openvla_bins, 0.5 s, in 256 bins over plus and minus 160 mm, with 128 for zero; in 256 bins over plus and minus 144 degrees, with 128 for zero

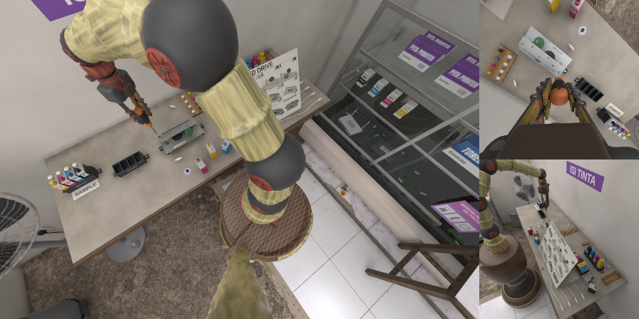R -380 -170 688, 1 39 92, -27 89 -37, 31. Base. Camera 1653, -1 -39 -92

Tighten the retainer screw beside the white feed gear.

128 125 123 128 127 126 43 128 128 128
